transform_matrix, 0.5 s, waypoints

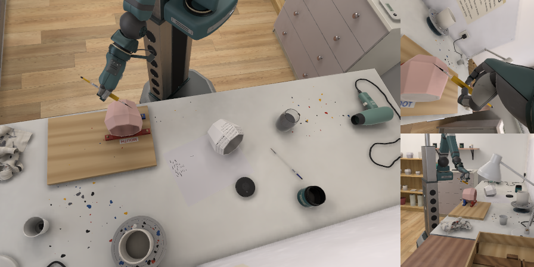R 79 -527 206, -27 -34 -90, 41 -89 22, 3, tips 18 31 106, 19 55 108, 6 42 69. Base. Camera 515 -713 891, -15 37 -91, 78 61 12
matrix: 0.873 0.408 -0.266 0.079 0.311 -0.887 -0.341 -0.527 -0.375 0.215 -0.902 0.206; gripper: 0.003; thumb: 0.018 0.031 0.106; index: 0.019 0.055 0.108; middle: 0.006 0.042 0.069
base: 0.000 0.000 0.000

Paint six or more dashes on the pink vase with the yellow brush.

matrix: 0.909 0.323 -0.262 0.049 0.245 -0.925 -0.290 -0.530 -0.336 0.200 -0.920 0.197; gripper: 0.001; thumb: 0.018 0.032 0.106; index: 0.019 0.053 0.106
